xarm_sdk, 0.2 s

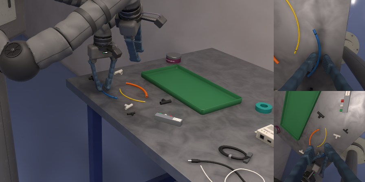R 576 5 1055, 0 47 -88, 0 -88 -47, 26. L 427 102 875, -1 0 -100, -74 -67 0, 14. Camera 869 -1079 1446, -23 88 -42, 96 27 3
right.set_servo_cartesian([576.2, 5.3, 1054.5, -151.9, 0.0, -0.1])
right.set_gripper_position(176)
left.set_servo_cartesian([427.2, 101.5, 875.1, 179.9, 0.4, -48.0])
left.set_gripper_position(99)

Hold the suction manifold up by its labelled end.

right.set_servo_cartesian([576.2, 5.4, 1054.5, -151.8, 0.0, -0.1])
left.set_servo_cartesian([427.2, 101.5, 862.8, 179.9, 0.3, -48.0])
